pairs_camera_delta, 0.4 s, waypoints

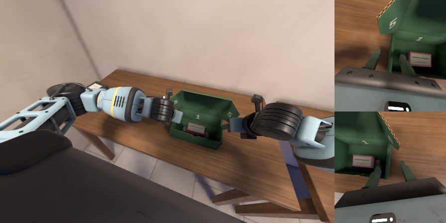R 274 67 471, 5 21 98, 100 0 -5, 54. L 28 21 558, 22 12 97, 92 31 -25, 54. Base. Head 20 48. Camera 543, 0 -67 -74

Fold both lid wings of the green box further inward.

R: position x=+24 y=-27 z=-33 rotation rx=+9.4 ry=-12.8 rz=-17.6 | L: position x=-27 y=-39 z=-44 rotation rx=+5.7 ry=+15.5 rz=+18.6 | base forward=+0 left=+0 turn_left=+0.0
